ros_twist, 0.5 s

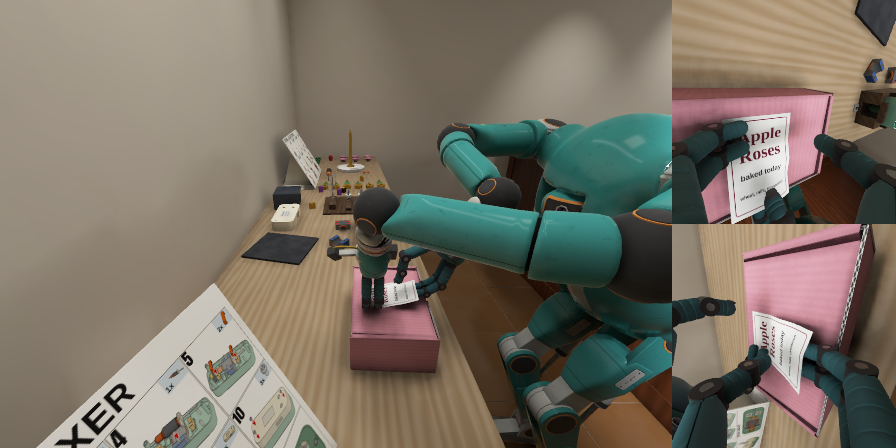R 521 200 115, 64 5 -77, -76 -10 -64, 27, tips 0 -22 145, 12 23 147, -12 21 147. L 597 185 109, 1 -50 -87, 0 -87 50, 65, tips 0 39 137, 12 -43 138, -12 -43 139. Base. Camera 620 729 479, 8 -91 -40, -100 -7 -3

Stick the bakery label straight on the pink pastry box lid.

right_twist: {linear: {x: 0.000, y: 0.000, z: 0.000}, angular: {x: 0.00, y: 0.00, z: 0.00}}
right_gripper: {position: 0.028}
right_thumb: {thumb_x: 0.000, thumb_y: 0.000, thumb_z: 0.000}
right_index: {index_x: 0.000, index_y: 0.000, index_z: 0.000}
right_middle: {middle_x: 0.000, middle_y: 0.000, middle_z: 0.000}
left_twist: {linear: {x: 0.000, y: -0.070, z: 0.006}, angular: {x: 0.00, y: 0.00, z: 0.00}}
left_gripper: {position: 0.065}
left_thumb: {thumb_x: 0.000, thumb_y: 0.000, thumb_z: 0.000}
left_index: {index_x: 0.000, index_y: 0.010, index_z: 0.002}
left_middle: {middle_x: 0.000, middle_y: 0.011, middle_z: 0.001}
cmd_vel: {linear: {x: 0.000, y: 0.000}, angular: {z: 0.000}}
